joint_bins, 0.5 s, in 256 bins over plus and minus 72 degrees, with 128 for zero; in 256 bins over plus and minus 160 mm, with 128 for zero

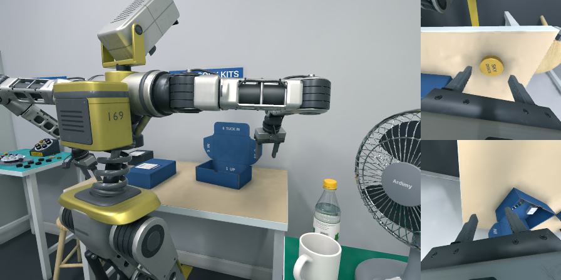R joints 86 69 -96 104 87 -59 -3, 481 -297 171, 29 23 -93, -62 79 0, 61. L joints 74 120 -130 130 43 -27 29, 178 430 42, 34 -2 -94, 4 100 0, 81. Torso joints 429. Base. Camera -439 -567 415, 85 49 -19, 50 -87 -1

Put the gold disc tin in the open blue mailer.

128 128 128 128 128 128 128 142 138 123 114 121 118 130 136 189 128 128 128 128
